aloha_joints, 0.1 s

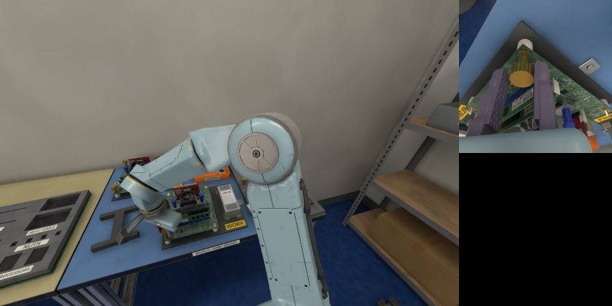R joints -5 21 45 111 -36 64 78, 389 279 47, 0 0 -100, 59 81 0, 29. Torso joints 386. Camera 26 160 527, 82 -23 -53, -28 -96 0
[-0.088, 0.372, 0.782, 1.943, -0.625, 1.116, 1.357, 0.40, 0.386]

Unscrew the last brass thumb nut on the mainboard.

[-0.164, 0.345, 0.657, 1.942, -0.559, 1.099, 1.766, 0.40, 0.386]
